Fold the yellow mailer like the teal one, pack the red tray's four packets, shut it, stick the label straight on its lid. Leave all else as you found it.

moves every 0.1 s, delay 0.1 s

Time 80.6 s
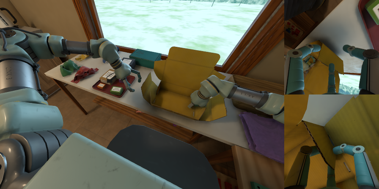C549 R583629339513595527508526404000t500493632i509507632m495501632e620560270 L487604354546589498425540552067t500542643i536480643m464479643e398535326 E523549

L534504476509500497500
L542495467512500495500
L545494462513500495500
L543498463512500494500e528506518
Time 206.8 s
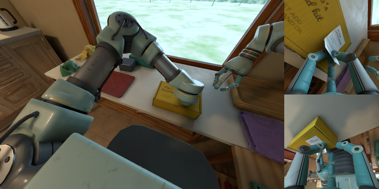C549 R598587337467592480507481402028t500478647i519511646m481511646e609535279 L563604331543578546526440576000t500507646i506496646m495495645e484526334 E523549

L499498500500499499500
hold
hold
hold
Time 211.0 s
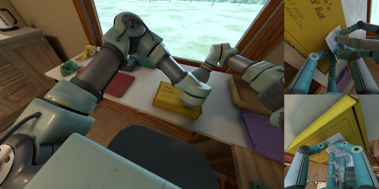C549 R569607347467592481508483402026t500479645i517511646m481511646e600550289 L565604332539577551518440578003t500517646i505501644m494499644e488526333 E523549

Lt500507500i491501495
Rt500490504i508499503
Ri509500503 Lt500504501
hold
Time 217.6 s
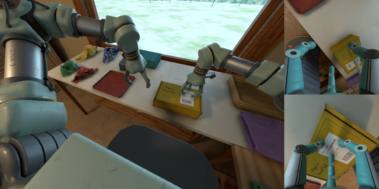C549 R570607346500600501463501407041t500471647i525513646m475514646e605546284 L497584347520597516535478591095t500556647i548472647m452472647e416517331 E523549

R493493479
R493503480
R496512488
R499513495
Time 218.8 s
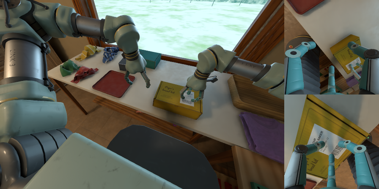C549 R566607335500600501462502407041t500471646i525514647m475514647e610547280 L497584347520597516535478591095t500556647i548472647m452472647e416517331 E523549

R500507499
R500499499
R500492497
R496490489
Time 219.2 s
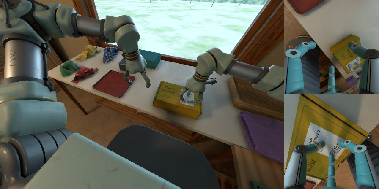C549 R565608335500600501462501407041t500471646i525514647m475514647e610547280 L497584347520597516535478591095t500556647i548472647m452472647e416517331 E523549

R493492480
R493503481
R496513488
R499514496
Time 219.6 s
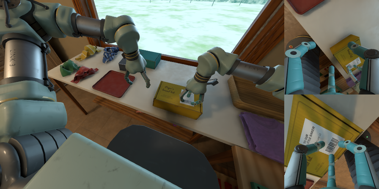C549 R563607330500600501463501407041t500471646i525514647m475514647e612547278 L497584347520597516535478591095t500556647i548472647m452472647e416517330 E523549

R501507499
R501498499
R500491498
R497490489
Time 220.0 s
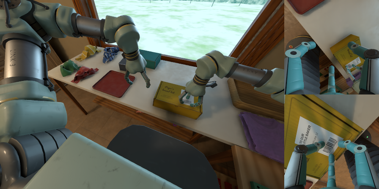C549 R563608330500600501463501407041t500471646i525514647m475514647e612547278 L497584347520597516535478591095t500556647i548472647m452472647e416517331 E523549

R493492481
R493503481
R496512488
R499513495
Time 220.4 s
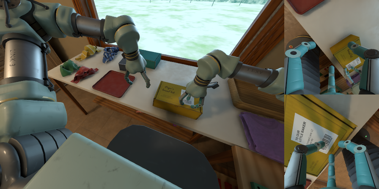C549 R561607325500600501463501407041t500471646i525514647m475514647e614547277 L497584347520597516535478591095t500556647i548472647m452472647e416517331 E523549

R500507499
R500498499
R500491499
R500489498
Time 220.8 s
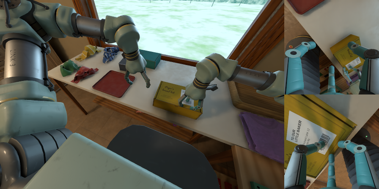C549 R561607324500600501462501407041t500471646i525514647m475514647e614547277 L497584347520597516535478591095t500556647i548472647m452472647e416517331 E523549

hold
R500495498
hold
hold
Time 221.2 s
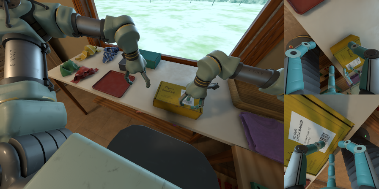C549 R561606324500600501463501407041t500471646i525514647m475514647e614546277 L497584347520597516535478591095t500556647i548472647m452472647e416517330 E523549

hold
hold
hold
R500498500
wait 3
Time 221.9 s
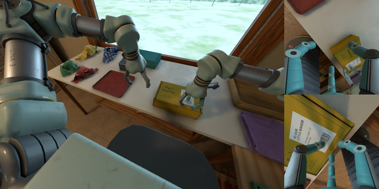C549 R561605325500600501463501407041t500471646i525514647m475514647e614546277 L497584347520597516535478591095t500556647i548472647m452472647e416517330 E523549

R504483497503500501500t500496500i504502500m496502500
R511467493505500501500t500488500i511506500m489506500
R525455486508500501500t500480500i518510500m482510500e523480472
R538455479509500501500t500477500i521512500m479512500e532482459
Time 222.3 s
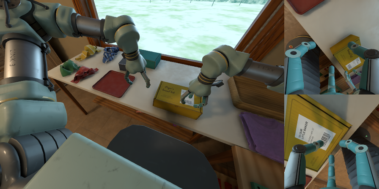C549 R564597323499600506463506407061t500460647i533519647m467519647e617541272 L497584347520597516535478591095t500556647i548472647m452472647e416517330 E523549

R550462473509500502500
R558471469509500502500
R562480468509500502500
R562487468509500501500
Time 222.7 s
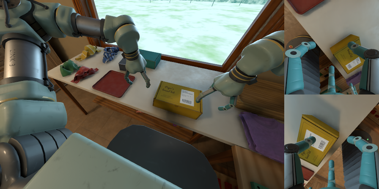C549 R586585313497598519462516409095t500444647i548528647m451528647e631538252 L497584347520597516535478591095t500556647i548472647m452472647e416517331 E523549

R553491472508500501500
R541495478506500500500
R523497486
R510498494
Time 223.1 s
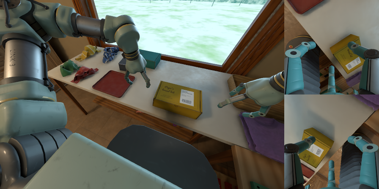C549 R598584306496597525462522410096t500444647i549528647m451528647e638540234 L497584347520597516535478591095t500556647i548472647m452472647e416517331 E523549

hold
R500499500500500500500
R499499499
hold
hold
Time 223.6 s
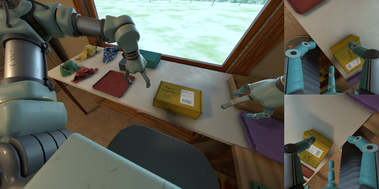C549 R599584306496597525462522410096t500444647i549528647m451528647e638540233 L497584347520597516535478591095t500556647i548472647m452472647e416517331 E523549

hold
hold
hold
hold
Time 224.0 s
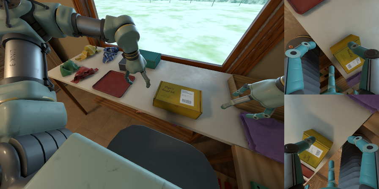C549 R599584306496597526462522410096t500444647i549528647m451528647e638540233 L497584347520597516535478591095t500556647i548472647m452472647e416517331 E523549

hold
hold
hold
hold
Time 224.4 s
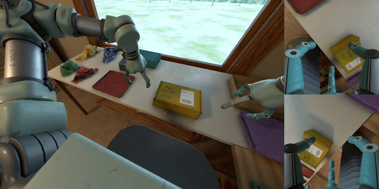C549 R599584306496597525462522410096t500444647i549528647m451528647e638540233 L497584347520597516535478591095t500556647i548472647m452472647e416517331 E523549

done
